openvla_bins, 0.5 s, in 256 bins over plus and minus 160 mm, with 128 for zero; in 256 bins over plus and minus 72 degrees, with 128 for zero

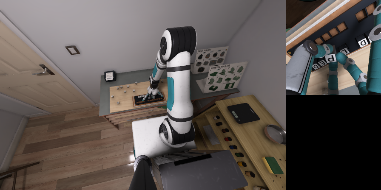R 91 5 951, 0 50 87, -23 -84 49, 13, tips 0 -15 146, 99 -32 140, 7 10 146, -10 13 147, -96 -31 142. Base. Head -10 60. Camera 1747, 0 -50 -87

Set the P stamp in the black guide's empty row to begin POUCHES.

103 151 134 129 113 102 0 128 128 128 128 128 128 128 128 128 128 128 128 128 128 128 128 128 128 128 128
